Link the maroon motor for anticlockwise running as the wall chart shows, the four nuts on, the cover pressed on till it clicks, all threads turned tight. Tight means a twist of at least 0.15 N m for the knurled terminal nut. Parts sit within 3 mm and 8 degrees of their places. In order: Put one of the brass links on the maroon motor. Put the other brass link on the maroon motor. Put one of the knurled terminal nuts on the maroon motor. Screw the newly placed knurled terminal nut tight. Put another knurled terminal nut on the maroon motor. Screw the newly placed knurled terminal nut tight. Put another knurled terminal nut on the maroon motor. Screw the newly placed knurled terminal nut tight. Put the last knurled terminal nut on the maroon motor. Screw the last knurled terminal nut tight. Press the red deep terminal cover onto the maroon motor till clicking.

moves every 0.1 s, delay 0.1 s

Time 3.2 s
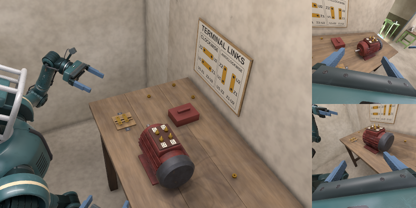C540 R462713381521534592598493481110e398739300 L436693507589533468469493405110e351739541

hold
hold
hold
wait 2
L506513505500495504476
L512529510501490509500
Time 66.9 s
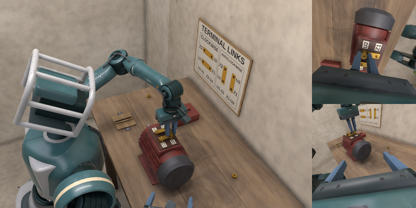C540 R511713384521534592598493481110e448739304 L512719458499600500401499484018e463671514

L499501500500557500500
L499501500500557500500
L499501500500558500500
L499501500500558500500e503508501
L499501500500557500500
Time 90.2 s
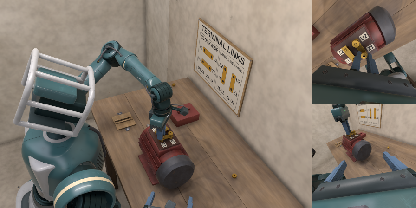C540 R511713384521534592598492481110e448739304 L503718454499600500441500419018e458663515

L501502499500562500500
L501502499500562500500
L500503499500562499500
L500503499500562499500
L500503499500562500500e505513502
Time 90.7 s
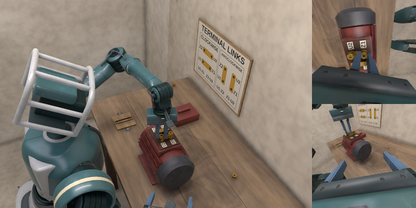C540 R511713384521534592598492481110e448739304 L503718454500600500402500517018e461670517

L500503499500562500500
L500503499500563500500
L499503499500563500500
L499503499501562500500
L499503499501562500500
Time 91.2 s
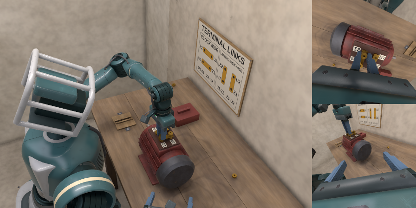C540 R511713384521534592598492481110e448739304 L503718454500600500472500596018e464677517

L499503500500563500500e504511500
L499503500500563500500
L499503500500551500511
L499503500501528501500
hold
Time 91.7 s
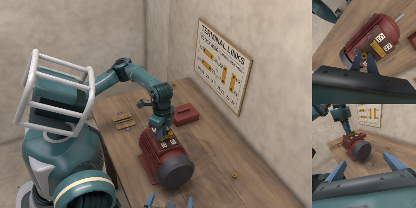C540 R511713384521534592598492481110e448739304 L503719454500600500566500575024e466682517

L500500499500501500500
L500500500500489500500
L500501500500465500500
L500501500500446500500e496489501
L500500500500440500500
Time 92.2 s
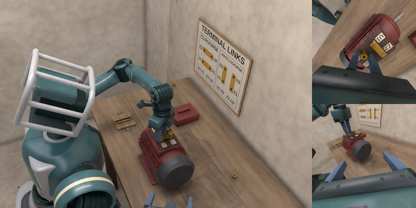C540 R511713384521534592598492481110e448739304 L503719454499600500541500591029e465680517

L500500500500439500500
L500501500500438500500
L500500500499438500500e494487500
L500499500499439500500
L500499500500438500500
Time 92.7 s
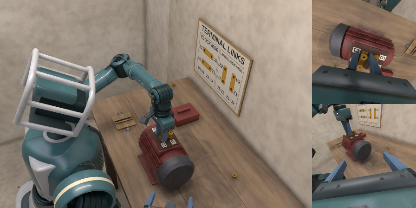C540 R511713384521534592598493481110e448739304 L503719454499600500437499578029e462674517

L500500500500438500500
L500500500499439500500e494486499
L500500500499439500500
L500500500500438500500
L500500500500438501500
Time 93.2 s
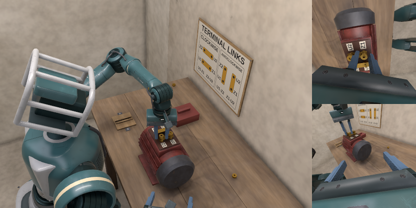C540 R511713384521534592598492481110e448739304 L503719454500600500403500477029e460667516

L500499500499438500500e492483495
L500499500499439500500
L500499500500439500500
L500500500500439500500
L500500500500439500500e491481491
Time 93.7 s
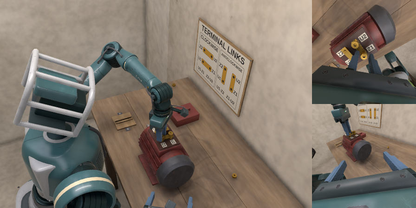C540 R511713384521534592598493481110e448739304 L503719454499600500478500403029e456658513

L500500499499439500500
L501499499499438500500
L500500500499438500500
L500499500499438501500e490481485
L500499500499439501500
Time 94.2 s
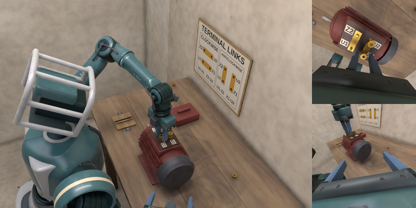C540 R511713384521534592598492481110e448739304 L503720454500600500578500437029e451649507

L501499500500450500484
L500500500500473500500
hold
hold
hold
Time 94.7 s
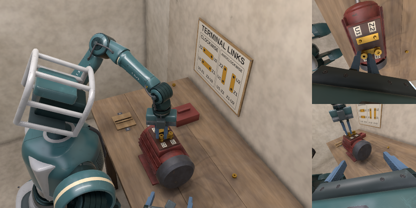C540 R511713384521534592598492481110e448739304 L503719454499600500599501490019e449645503

L501500500500501500491
L501500500500512500500
L501500500500535500500
L501500500501553499500
L501501500501561499500
L501501500500562499500
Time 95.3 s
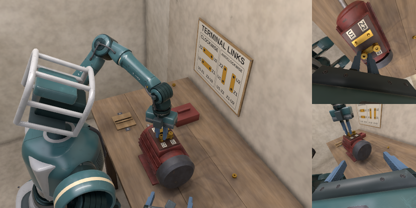C540 R511713384521534592598492481110e448739304 L503719454499600501580501441019e452651508

L501501500500563500500
L501501500500563500500e508517510
L501501500500562500500
L501501500500562499500
L501502500500563499500
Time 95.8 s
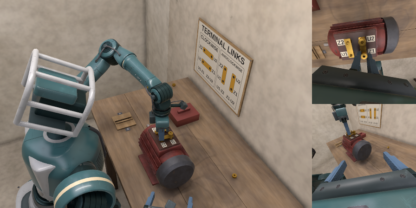C540 R511713384521534592598492481110e448739304 L503719454499600501482500402019e456660513

L501502500500563500500
L501502499500562500500e507515505
L500502499500562500500
L500502499500563500500
L500502499500563500500
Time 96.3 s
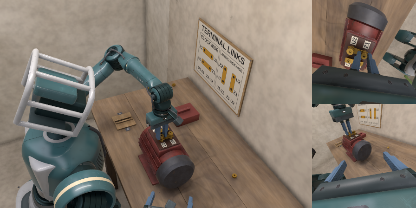C540 R511713384521534592598492481110e448739304 L503719454499600501404499473019e460668516

L500502499500563500500
L500502499500562500500e505514503
L500502499500562500500
L499503499500563500500
L499503499500563500500
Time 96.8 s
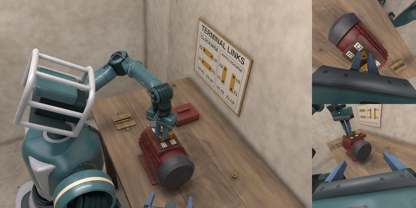C540 R511713384521534592598492481110e448739304 L503719454499600501433499574019e463675517

L499503499500563500500e504512501
L499503499500563500500
L499503500500563501500
L499503500500563501500
L499503500500551500500
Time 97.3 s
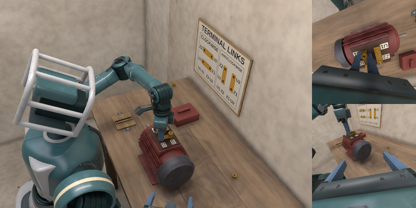C540 R511713384521534592598493481110e448739304 L503719454500600500538500593019e465681517

L499503500500528500500
hold
hold
L500500500500500500500
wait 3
L500500500500500500510
